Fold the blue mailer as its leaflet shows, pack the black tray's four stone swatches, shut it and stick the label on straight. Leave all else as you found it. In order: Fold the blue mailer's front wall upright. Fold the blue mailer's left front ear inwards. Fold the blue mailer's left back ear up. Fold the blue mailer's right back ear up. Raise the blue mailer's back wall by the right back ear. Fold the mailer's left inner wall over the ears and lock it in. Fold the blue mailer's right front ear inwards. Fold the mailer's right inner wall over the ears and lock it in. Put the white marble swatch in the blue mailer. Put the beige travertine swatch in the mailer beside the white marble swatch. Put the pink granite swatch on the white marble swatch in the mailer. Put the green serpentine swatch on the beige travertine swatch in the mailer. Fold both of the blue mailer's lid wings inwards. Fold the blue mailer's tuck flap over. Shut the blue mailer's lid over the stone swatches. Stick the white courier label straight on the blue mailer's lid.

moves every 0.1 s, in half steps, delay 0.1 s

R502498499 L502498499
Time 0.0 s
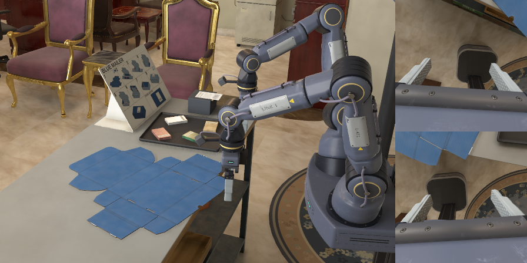C526 R545689656500600500507500600110e613597678 L528692552500600500507500600110e594599527

B501503497
B504510490
R502500499 L502500499 B509520479
B515531468
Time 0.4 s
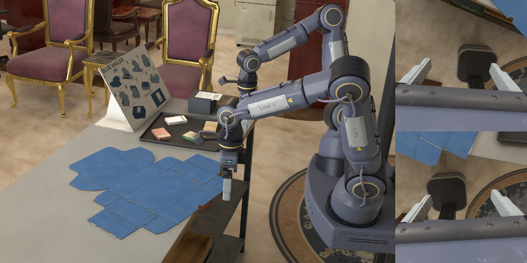C526 R545689655500600500509500600110e613597677 L526692552500600500509500600110e592599526

B519540458
B523548450
B527554443
B530559438
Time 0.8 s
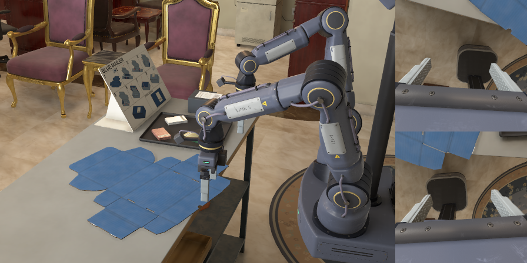C526 R543689650500600500521500598110e613597665 L511692550500600500521500598110e576599518

B531562434
B532564433
B532563433
B531561435
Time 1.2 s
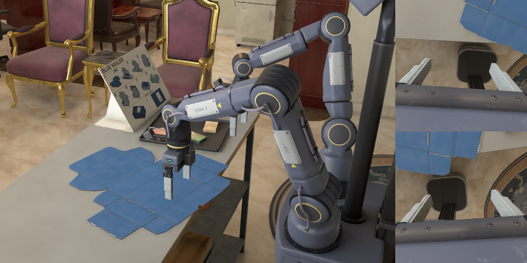C526 R539689644500600500539500592110e611597645 L489692551500600500539500592110e547599507

B529558439
B525552445
B521544453
B517536462
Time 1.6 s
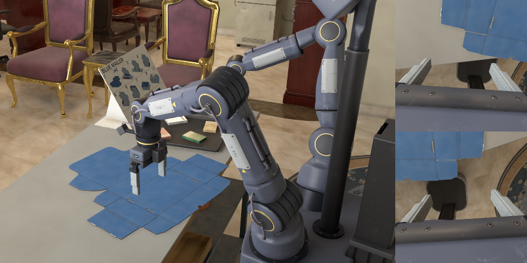C526 R534689638500600500554500584110e605597628 L469692555500600500554500584110e519599503

B513527472
B507516483
hold
hold
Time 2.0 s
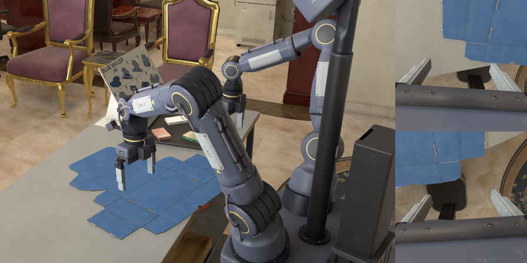C526 R532689637500600500560500580110e601597619 L461692558500600500560500580110e504599502

hold
hold
hold
hold
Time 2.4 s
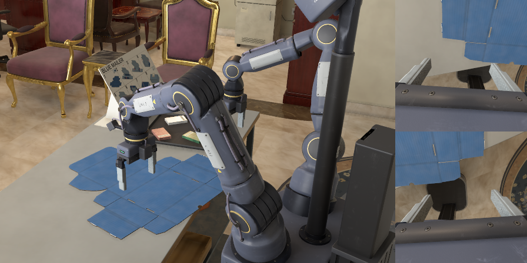C526 R532689637500600500560500580110e601597619 L462692559500600500560500580110e504599502

hold
R476510500501490502500 L528510509502516504460
R449522499503480505500 L554522521501530506460
R436530499503476505500 L568528528502540508460
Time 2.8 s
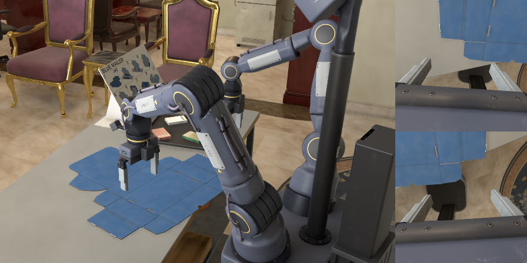C526 R529690637499600500556500583110e600598620 L465693560499600500565500576109e505599502

R436530501503476507500 L566528529502540508460
R436528501503476507500 L568528528504540509460
R438528500502476508500 L566526529503538507460
R438528500502474508500 L565526527502538508460
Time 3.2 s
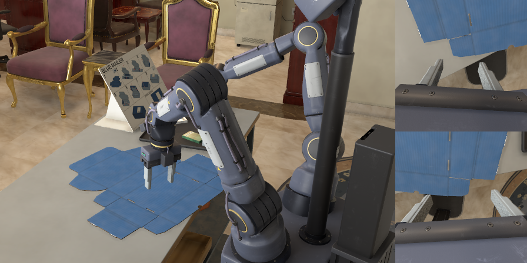C526 R516697637495600502541501591110e588601624 L478700566493600503583504555059e507598503

R436530501503474507500 L568528528502540508460
R436528501503476507500 L567528526502538508463
R436528499503476507500 L570528527503538507500
R438528500503476507500 L567528526503538507500
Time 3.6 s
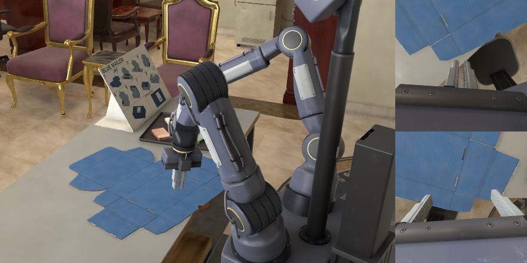C526 R502703637490599502524501597110e578605628 L492705572488599506595509530001e507598507

R443526500503478507500 L562526524503536507500
R462516500502486504500 L541516517502524504500
R487506500501494502500 L518506505501510502500
R499498498
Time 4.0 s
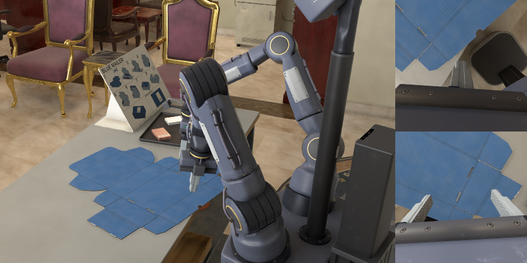C526 R493707638487599502512500599110e569611631 L501710576486599510599513511000e508598514

L501498497
hold
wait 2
R504498498
hold
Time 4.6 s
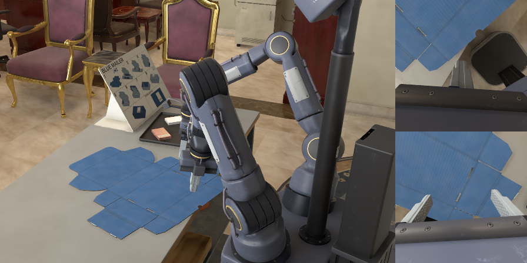C526 R492707638486599502511500599110e569611631 L502710576486598511599513510000e508598514

hold
hold
R481516491501486497500 L511512510498512505500
R459536483501472493500 L521524521499522512500
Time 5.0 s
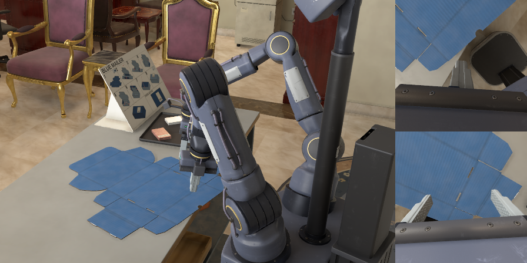C526 R492707638486599502511500599110e569611631 L502710576486598511599513510000e508598514

R448548482500466491500 L525532526500528513500
R449546484500466491500 L525532526500528513500
R450546481502464490500 L527532525500530513500
R449548479503464492500 L527532525500530513500
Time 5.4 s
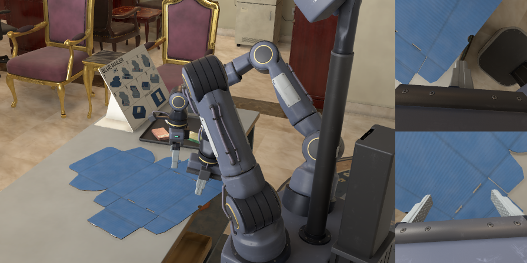C526 R483716635492600500490500600110e557620633 L506716581480597513597521493000e509599524

R450550481503466492500 L527530525500528513500
R455554483501470493500 L528530527500528513500
R468556488500478496500 L525532526500528513500
R481552493501486497500 L523532527500528513500
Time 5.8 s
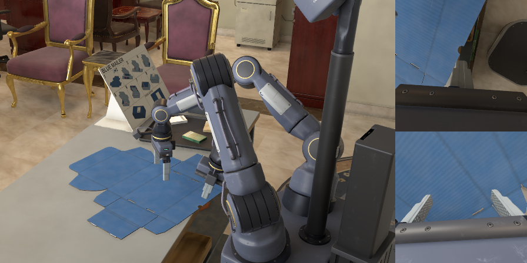C526 R472728631499600499464500593110e543632631 L512723588473595517590531471000e513602536

R492538497 L523534527500528513500
R498526496 L523538527500526513500
R502516499 L518544525499524512500
R502512499 L513550525499522512500
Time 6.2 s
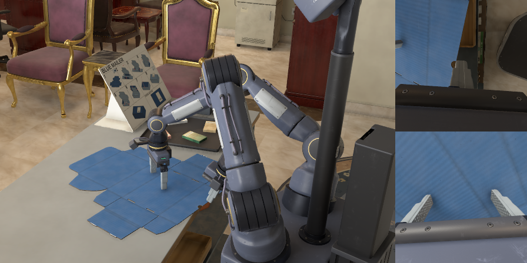C526 R470736630500600500460500592110e539639631 L516731593468592522580539454000e519605549

R502508499 L505552520499516507500
R502510499 L498548514502510504500
L494530507
hold
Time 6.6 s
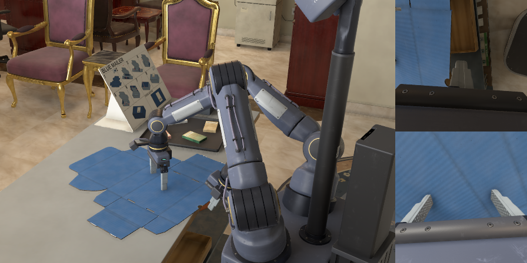C526 R470736630500600500460500592110e538639631 L517740597466591525573542446000e523613561

L502500499500500500500
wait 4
L499496498
hold
hold
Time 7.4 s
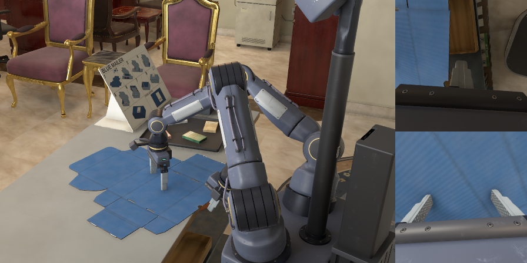C526 R470736630500600500460500592110e538639631 L516742597466591525573542446000e523614562

hold
R502512499 L492498506
L485496511
R504512498 L484488509
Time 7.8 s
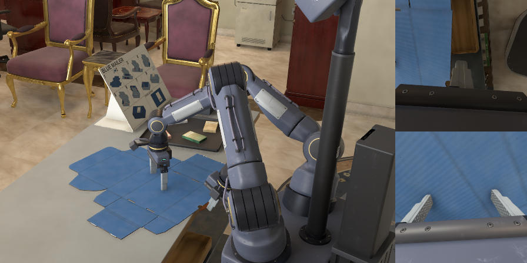C526 R470736630500600500460500592110e538639631 L516742598466591525573542446000e523614562

R504514498 L493478503
L496468502
L493462503
L490456507
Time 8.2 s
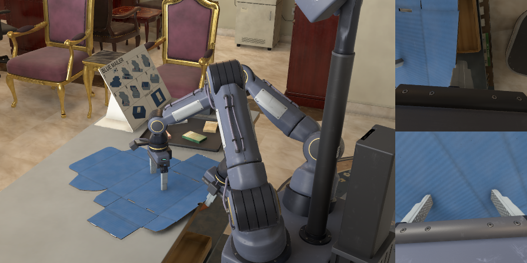C526 R470736630500600500460500592110e538639631 L514737599466591525573542446000e522612559

R505516496 L484454509
L478454514
L471456518
L462464518500500500500
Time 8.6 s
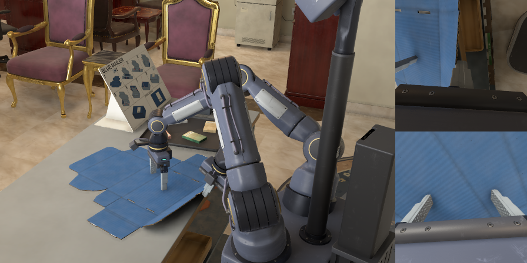C526 R470736630500600500460500592110e538639631 L511729601467591525573542446000e519607551

L451470514499500498500
L436480501497500497500
R505516497 L426488488
L422494479497498497500
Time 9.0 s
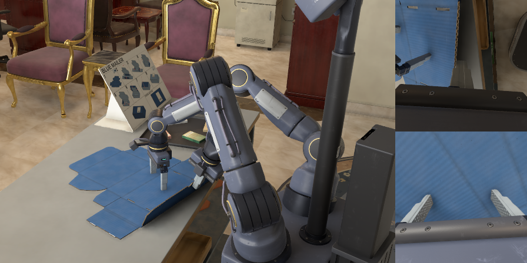C526 R470736630499600500461500592110e538639631 L502724603469592524573539445000e512606545

L423500480
L430502492498496496500
L435506501501492497500
L443516511509488505500
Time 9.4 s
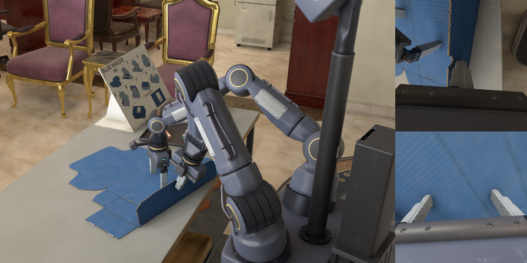C526 R470736630499600500461500592110e538639631 L489724601471593522575537445000e503607539

L454526515514486511500
L468528512515486513500
L477528508510488508500
L482524504507490506500
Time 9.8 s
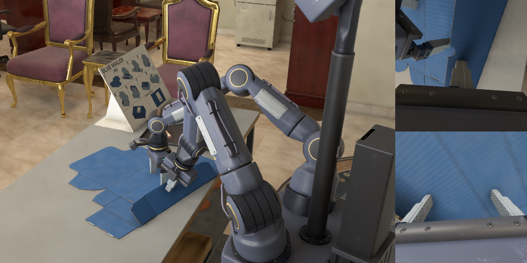C526 R470736630499600500461500592110e538639631 L481728604464589528577545455000e504609545

L483524501
L485524500501494502500
hold
L487520500
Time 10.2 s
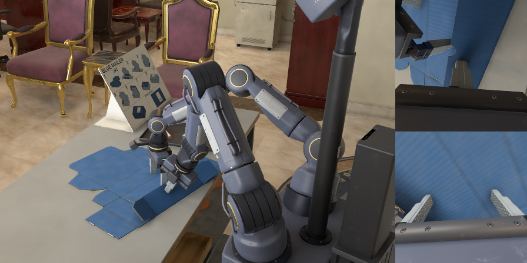C526 R470736630499600500461500592110e538639631 L480729604462587530577548459000e507610548

hold
hold
hold
hold
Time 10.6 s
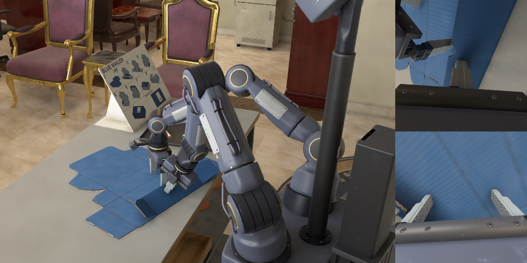C526 R470736630499600500461500592110e538639631 L480730605462587530577548459000e507610549

hold
hold
hold
hold
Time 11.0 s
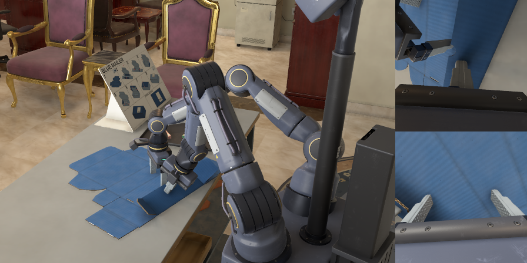C526 R470736630499600500461500592110e538639631 L480730605462588530578548459000e507611549

hold
L489512496
L488512497498500501500
L487512495
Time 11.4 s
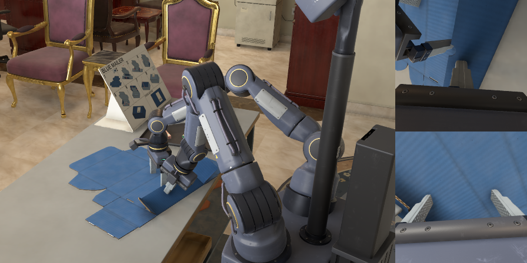C526 R470736630499600500461500592110e538639631 L479730605462588530578548459000e507611549

L485512496498500501500
hold
hold
hold
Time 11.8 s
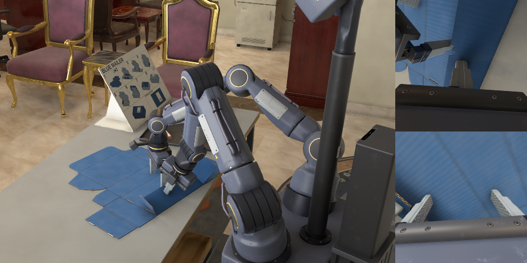C526 R470736630499600500461500592110e538639631 L479731605463588530578547458000e506611549

hold
L493488485499486494500
L501470473500476485500
L519460456499470478500
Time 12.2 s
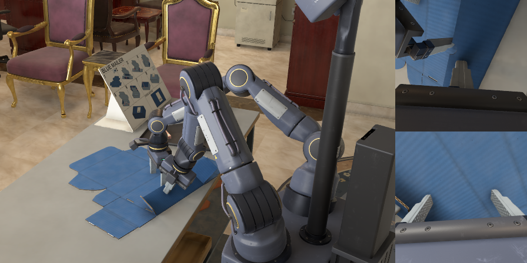C526 R470736630499600500461500592110e538639631 L479729604465589528581544462000e506611548

L535460442498468477500
L542476428496468478500
L536496420496468478500
L520510425499468478500
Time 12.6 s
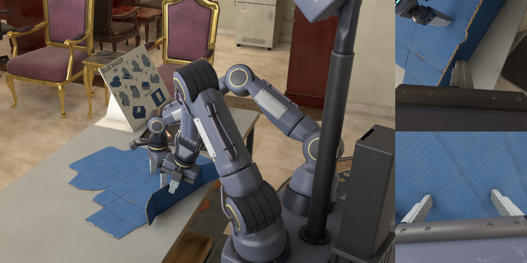C526 R470736630499600500461500592110e538639631 L485723592474595520594530481000e503605534

L504514437503470479500
L496516438504472480500
L494516439506472480500
L489516441506472480500
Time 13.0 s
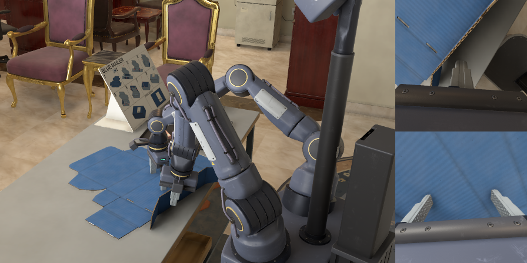C526 R470736630499600500461500592110e538639631 L486725580483597518598517499000e500604526

L481516445504472480500
L469516451504472480500
L458514456502474481500
L445506470502478486500
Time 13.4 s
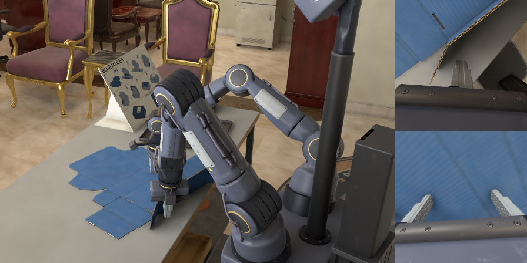C526 R470736630499600500461500592110e538639631 L481729567494598519598501522000e494606516

L440498488501482493500
L438492509500478496500
L441492525500476496500
L449494541500474496500
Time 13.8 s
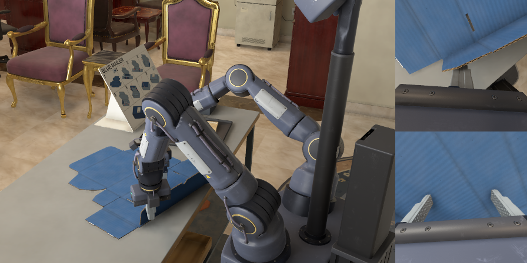C526 R470736630499600500461500592110e538639631 L468729566497598519593495537000e488610509

L458494552500472496500
L476494562502472495500
L492494565502472495500
L509494564500472496500
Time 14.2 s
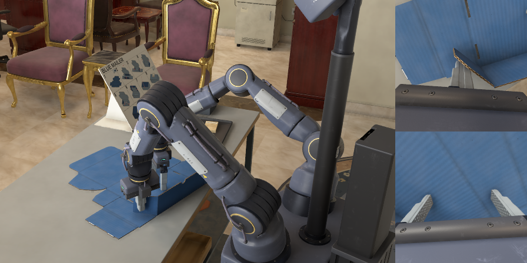C526 R470736630500600500461500592110e538639631 L461728577498598519584491554000e484613515

L526494561501474497500
L541498551503474497500
L552502542502472495500
L560506530500472496500
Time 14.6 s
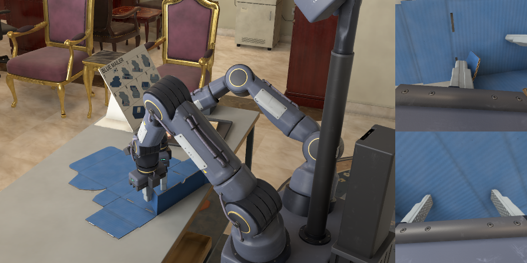C526 R470736630500600500461500592110e538639631 L466727588497598520572488569000e486613525

L564508519500474496500
L545506508501484497500
L522504501
hold
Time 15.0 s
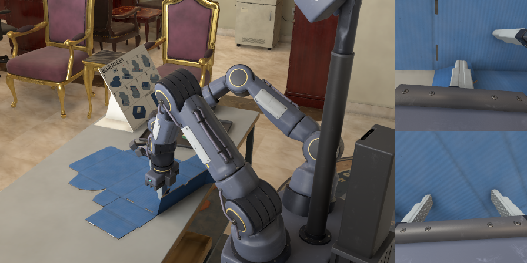C526 R470736630499600500461500592110e538639631 L477729592497598519560486579000e492611532

L504500498
hold
hold
L500498500
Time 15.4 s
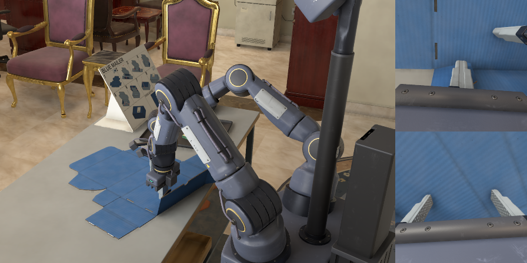C526 R470736630499600500461500592110e538639631 L477729592497598519560486579000e493611533

L497498499
L477494497
L455492494
L439492477
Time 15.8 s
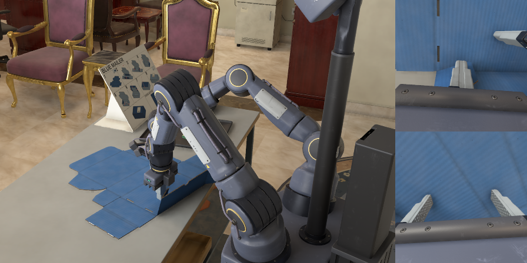C526 R470736630499600500461500592110e538639631 L474728592497598519560486579000e492611532

L436494461
L448494445e473506446
L460496437498500501500e482502451
L447496452489500505500
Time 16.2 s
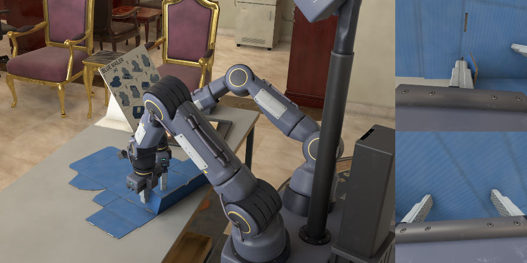C526 R470736630500600500461500592110e538639631 L462727583497598519560486579000e486613524

L421496477478500510500
L408498500474500514500
L407500514476500515500
L412502529480500514500
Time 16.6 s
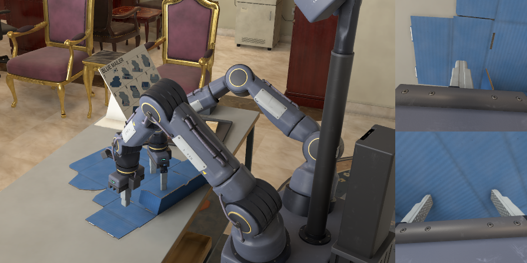C526 R470736630500600500461500592110e538639631 L446727579490599506561501579000e484615525

L415504539483500512500
L420508546487500510500
L421512543489500509500
L444528532493500508500
